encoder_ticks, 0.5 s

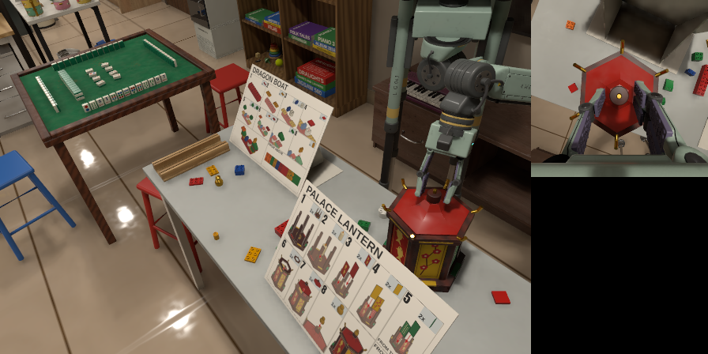R joints -58 99 66 105 88 92 -36, 765 15 246, 38 -10 -92, -24 -97 0, 46. Torso joints 600. Base. Camera 1485 -39 891, -68 -33 -65, -35 93 -11
1389,3175,2798,3246,3046,3093,1644,46,600,0,0,2048

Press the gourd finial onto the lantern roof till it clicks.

1424,3227,2745,3206,2997,3145,1646,46,599,0,0,2048
